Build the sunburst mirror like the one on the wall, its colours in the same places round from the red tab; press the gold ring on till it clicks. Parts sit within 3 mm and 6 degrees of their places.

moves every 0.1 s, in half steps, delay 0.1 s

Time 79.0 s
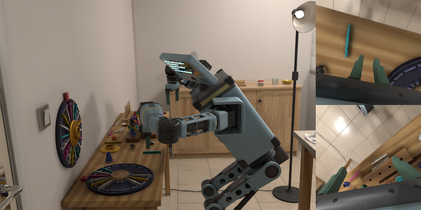C513 R518615775500600500446500416110e552590837 L477651668498600500494500400024e498606597

L505522557
L503518530502500499500
L501510511
hold
hold
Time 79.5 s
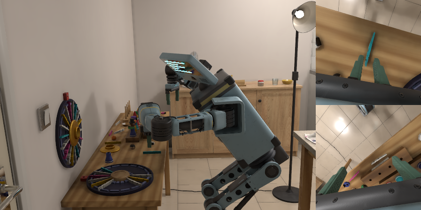C513 R518615775500600500446500416110e552590837 L478655679500600500495500400024e495607604

hold
hold
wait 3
L502520499
L502538499497500499500
L500544500
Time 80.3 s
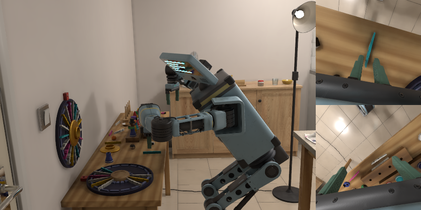C513 R518615775500600500446500416110e552590837 L478659679500600500495500400024e495609604

L498538501
L500528500
L502516499
L500506500
L500502500
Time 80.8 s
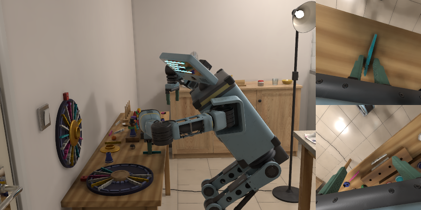C513 R518615775500600500446500416110e552590837 L478665679500600499495499400024e495612604

hold
L500500500500500500476
L500500500
hold
hold
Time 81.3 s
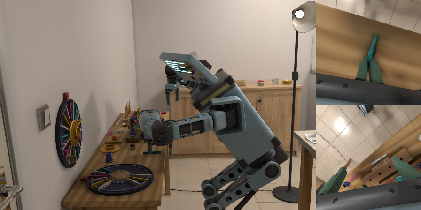C513 R518615775500600500446500416110e552590837 L478665679500600499495499400006e495612604

L500496500
L500480500
L497462493500498500500
L484450463500488500500
L471450430500480500500e522468445
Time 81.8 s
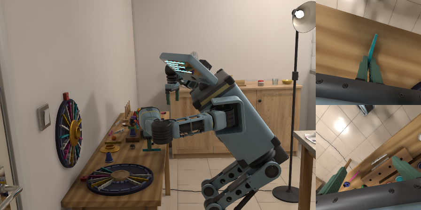C513 R518615776500600500446500416110e552590837 L476658676500600499499499400006e496609601

L463462409500472500500
L460476404500468500500
L459486402500466500500
L460492404498464501500
L462494407498462501500
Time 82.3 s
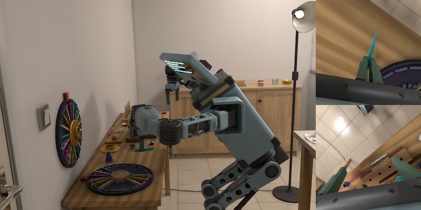C513 R518615775500600500446500416110e552590837 L466651650500600500528500404006e506606584

L464496411500462500500e535492457
L465498413500462500500
L465500415500462500500
L466502416500462500500
L464500417498462501500
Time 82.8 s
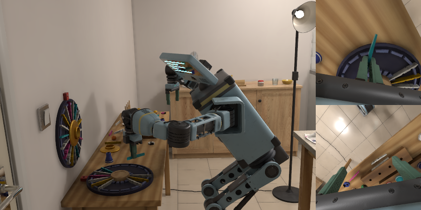C513 R518615775500600500446500416110e552590837 L457651627501600500560500420006e514605575

L464500415498464501500
L465500415500464500500e514494487
L464502411500462500500e514492487
L462502407498462501500
L460504404498464501500
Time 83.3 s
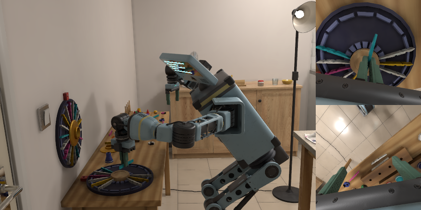C513 R518615775500600500446500416110e552591837 L447652602501600500584499446006e518605571

L459504402500466500500
L460510399500468500500
L460514404498472501500
L469518426498480501500
L480522454498488501500e489500514
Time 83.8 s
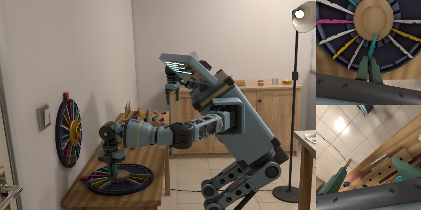C513 R518615775500600500446500416110e552591837 L438654578501600501596499471006e514606575

L490514478
hold
L500502500
hold
L501502502
L502508504498500501500
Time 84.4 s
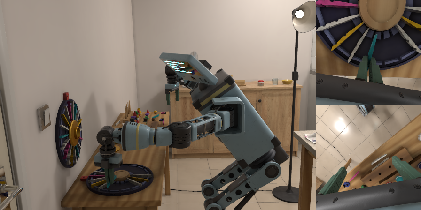C513 R518615775500600500446500416110e552590837 L436656575501600500596499473006e513605576

L502518504498498501500
L502522504
L501522506
L500518504
L500516500
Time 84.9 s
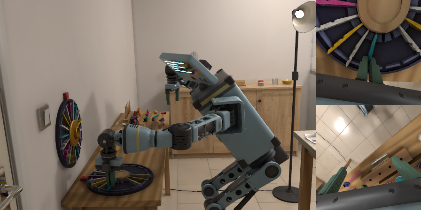C513 R518615775500600500446500416110e552590837 L437661576500600499597500474006e514608575

L500510500
L500506500
hold
hold
L500502500498500501510
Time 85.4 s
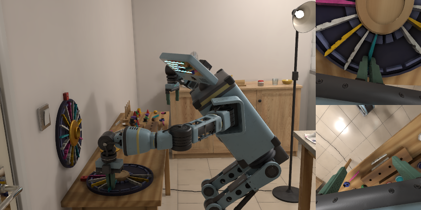C513 R518615775500600500446500416110e552590837 L437662576500600500597500474006e514608575

L500502500498500501507
hold
hold
R496506500500504500460 L500490500
R487520502500510500460 L500470500
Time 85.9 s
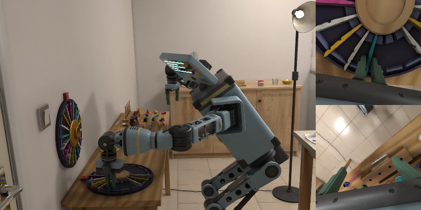C513 R518616775500600500445500417102e552591837 L437662576500600499597500474013e514608575

R480534505498520501460 L512450503500504500500
R477544507498530501460 L534434510500514500500
R474546506497536504460 L559434516500522500500
R475544503497538504460 L578450520500530500500e566482448
R478542504499538503473 L589466524502534499500e573490449
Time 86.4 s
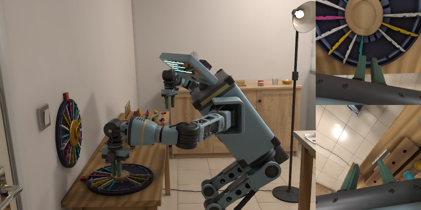C513 R511627777498600498424497435030e553595838 L448647579499600499591500460013e524603566

R478538504499538503500 L592476525502536499500e569494455
R478536504497538504500 L593480526501536497500
R480536505498538505500 L595480527501534497500
R480536505500538504500 L585480524502526499500
R479536503499538503500 L564486518502518499500
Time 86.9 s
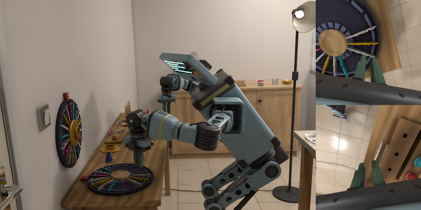C513 R506637778494600498406494466017e554599839 L472641586499600499575500434013e543603556

R476538505499538503500 L537492511
R476540505500538504500 L513498505501504497500
R476542505500536504500 L503500501
R476546505500536504500e496506500
R478546506500532504500
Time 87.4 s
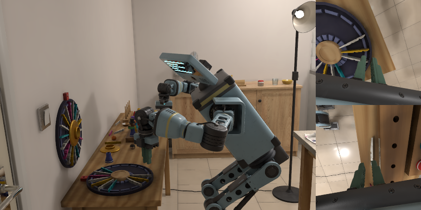C513 R499648779491600500400491501017e552602839 L477640587500600500572500431013e546603555

R482540504501524502500
R488528503501516502500
hold
R500502500
hold
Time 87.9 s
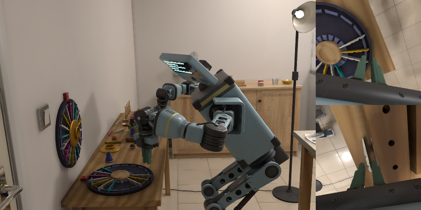C513 R496654780490599502401489514017e551603838 L477640587500600500572500431013e546603555

hold
R501520502
R502538504
R500544504
R499538503
R498528501
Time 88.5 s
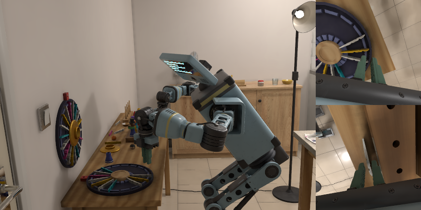C513 R496662781490599502401490513017e551606838 L477640587500600500572500431013e546603555

R498516501
R498508501
hold
hold
R500500500499500498483
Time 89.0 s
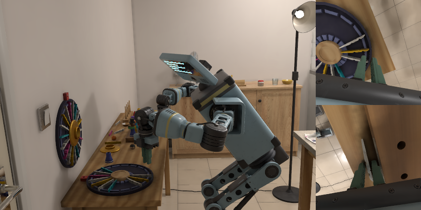C513 R496665781490599502401489513017e551607838 L477640587500600500572500431013e546603555

hold
hold
hold
R500496500
R502480499
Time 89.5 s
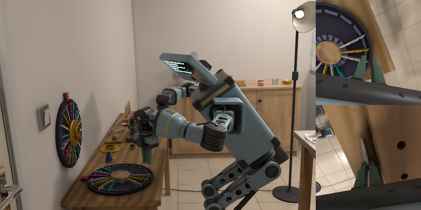C513 R496665781490600501401490513006e551607838 L477640587500600500572500431013e546603555

R501462493
R497450466
R488448435e439474474
R482460413501498497500
R480476403500498496500 L500502500
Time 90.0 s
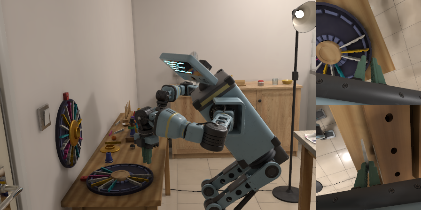C513 R495654771490600501401490513006e540602833 L477640587500600500572500431013e546602555

R477488398498498496500
R473490398498496496500
R467492400e416488423
R460492404498498496500e424484417
R451490408498498496500
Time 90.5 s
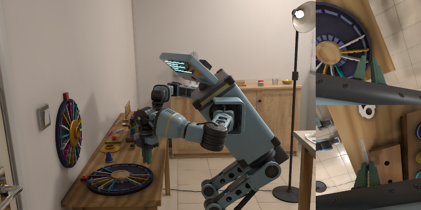C513 R488651746494600501401494511006e520600817 L477640587500600500572500431013e546603555

R445490413498496496500
R437492420501496497500
R428492424499498498500
R420492432499498498500
R417490438499498498500
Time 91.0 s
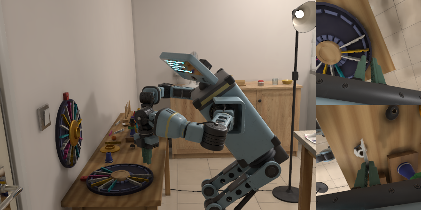C513 R470648721498600500400498508006e502599788 L477640587500600500572500431013e546602555

R416490441499498498500
R418492444
R434494456500498500500
R455494471
R476496487
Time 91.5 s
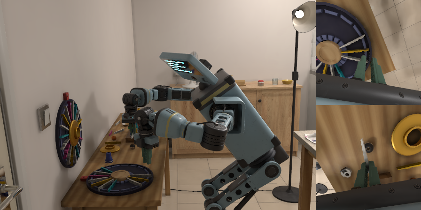C513 R451646707501600500400501507006e498598765 L477640587500600500572500431013e546602555

hold
hold
hold
hold
hold
B501501504
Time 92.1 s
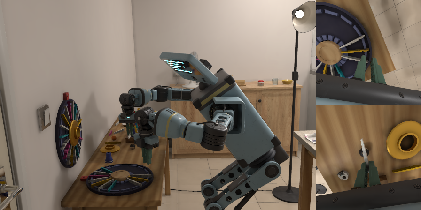C513 R449646706500600500400500507006e498597765 L477640587500600500572500431013e546602555

B506503514
B512507529
B517511544
B522514556
B525516564
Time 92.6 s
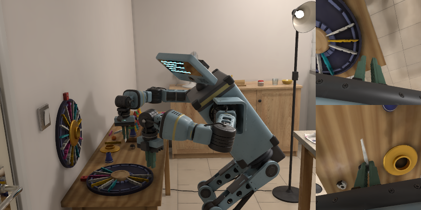C513 R442646683500600500400500494006e483598747 L485640569500600500580500440013e557602546

B527518569
B527519571
B526518570
B524516564
B521514554
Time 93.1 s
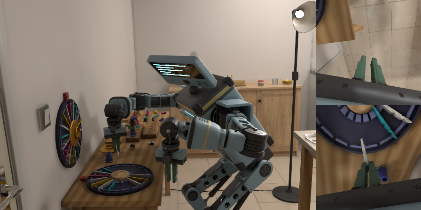C513 R436646638500600501404501471006e463597714 L504640537500600500592500461013e578602533

B517511542
B511507528
B505503513
hold
hold
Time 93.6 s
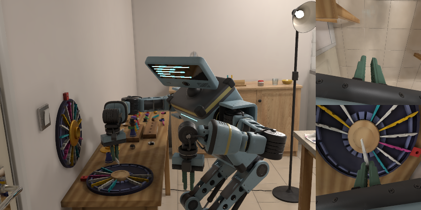C513 R437646616500600500408500460006e453597690 L517640523500600500596500472013e592602527

hold
hold
R494508510
R487518524
R480532541500498500500
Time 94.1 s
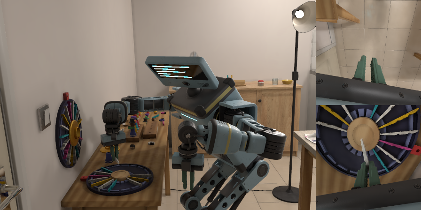C513 R436647618500600500408500460006e453598691 L517640523500600500596500471013e592602527

R473540551
R478538542500498500500
R487530524
R494516510
hold
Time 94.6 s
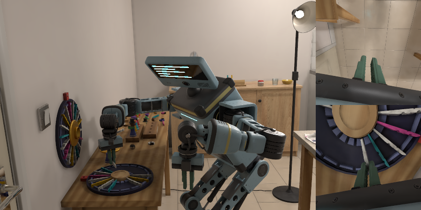C513 R431656627500600500409500459006e449603702 L516640523500600500596500471013e592602527

hold
hold
R502510499498498501500
R504520498
R504524498
R502520495
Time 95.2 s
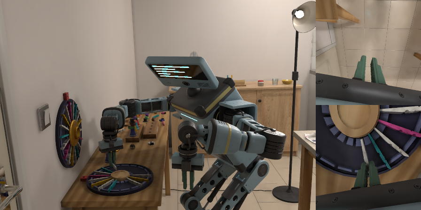C513 R431659627500600500409499458006e449605702 L516640523500600500596500471013e592602527

R503518496
R502516499
R500510500
R498506501
hold
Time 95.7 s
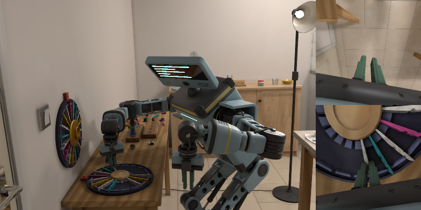C513 R432663626500600500409499458006e449607702 L516640523500600500596500471013e592602527

hold
R500500500500500500510
R500500500500500500507
hold
hold
R500496500
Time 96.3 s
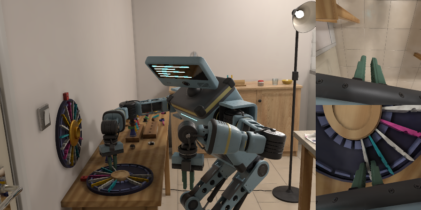C513 R432663627500600500409499458013e449607702 L516640523500600500596500471013e592602527

R500478500
R500454500500500500511
R499424503500504500500
R498402510500508500500
R493394523500510500500
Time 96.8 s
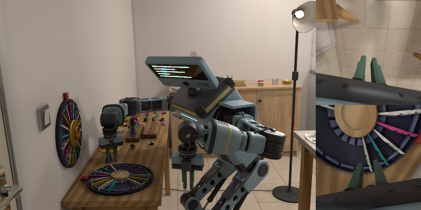C513 R431647627499600499408499461024e449599702 L516640523500600500596500471013e592602527

R490400538500512500500
R484422563499514503500
R479448586499516503500
R475476601500516500500
R474492608500516500500
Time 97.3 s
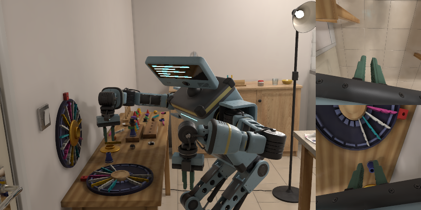C513 R427629646498600499404497473024e447591719 L516640524500600500596500471013e592602527

R475500610500518500500e501498599
R477500609501520502500
R480500610501520502500
R480500610501520502500
R482500611501520502500
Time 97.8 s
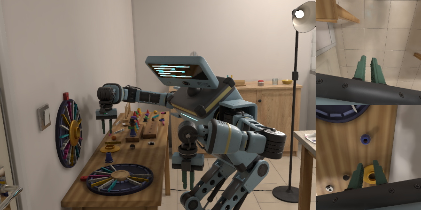C513 R421629676496600499400496491024e450592746 L516640523500600500596500471013e592602527

R484500610501522502500
R487500611500522500500
R489500612500522500500
R492500613501522502500
R494500612501522502500e548504572 Le502500499
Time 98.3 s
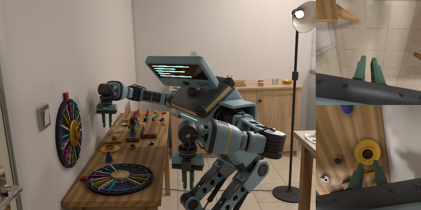C513 R417629706494600500401494512024e459595769 L516640523500600500596500471013e592602527

R498500612501522502500
R502498610501520502500
R505498611503520501500
R509500611503522501500
R514500611501522502500
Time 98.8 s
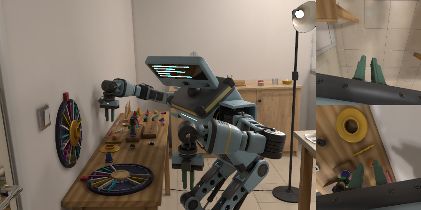C513 R418629737493600502405493531024e474598787 L516640523500600500596500471013e592602527

R518500611501520502500
R520500610503518501500
R520500610503518501500
R520502610501518502500
R521508608501516502500
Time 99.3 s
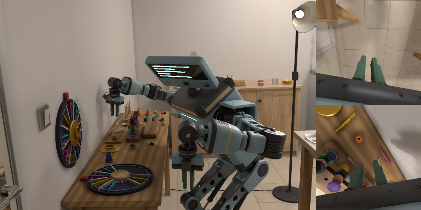C513 R423629767492600504412491548024e491602799 L516640523500600500596500471013e592602527

R516532597501516502500
R510560584503514501500e547518519 Le501500502
R504584563503512501500e538516515
R498594541501512502500e528510511
R497580521500510500500e516504506
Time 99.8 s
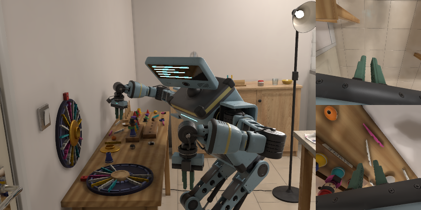C513 R425646787492599506419490558024e503605804 L516640524500600500596500471013e592601527

R498558510500506500500e506502504
R498530501e504502503
Re500500500
hold
hold
R503520501
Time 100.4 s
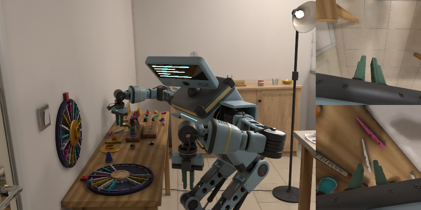C513 R425654788492599506421490561024e503605804 L516640523500600500596500471013e592601527

R506538504
R504544505501500502500
R502538504
R501528502
R499516503
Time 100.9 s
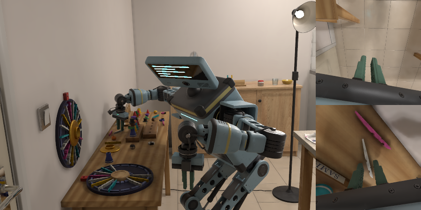C513 R426663789491599506421489560024e505605804 L516640523500600500596500471013e592601527

hold
R500502500
R500500500500500500476
R500500500
hold
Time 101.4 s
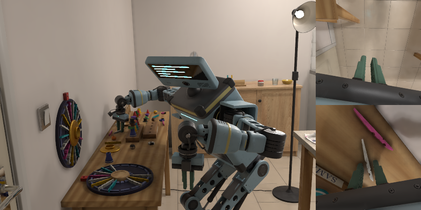C513 R425665789491599506421489560017e505605804 L516640523500600500596500471013e592601527

hold
R500498500
R502480499
R502456495
R500430482e493502499
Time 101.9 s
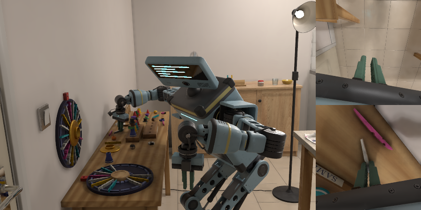C513 R426662789491599506421489560006e505605804 L516640523500600500596500471013e592601527

R498416463e481500493
R492428433e463496489
R487452409501502497500
R484478397501504497500
R484494394499504498500
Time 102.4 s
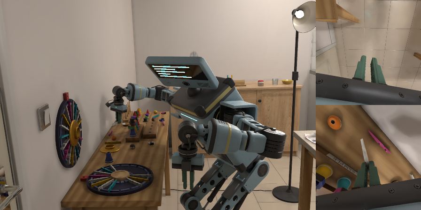C513 R424645773492599507422489561006e495604801 L517640523500600500596500471013e592601527

R485500392497504499500
R487500391497504499500
R489500390499504498500
R492500391499506498500e436486455 Le499500498
R495502389497506499500e436482451
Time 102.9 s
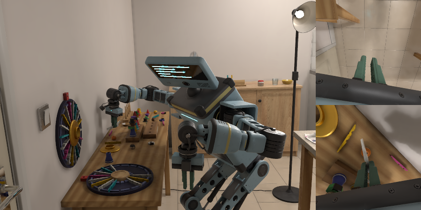C513 R420645743493600506424491564006e478601790 L516640523500600500596500471013e592601527

R498500390497506499500
R501500391499506498500
R502500390497506499500
R507502390497506499500
R511500390497506499500
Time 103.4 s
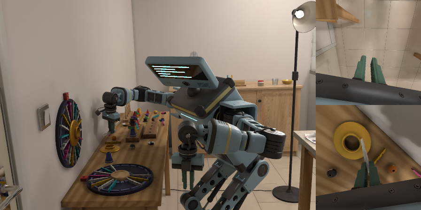C513 R421645713495600505428493569006e462599773 L516640523500600500596500471013e592602527

R516498390497506499500
R519500393497506499500e458488422
R525502395499506498500e463486418
R531500394499508498500 Le498502501
R536500396497508499500
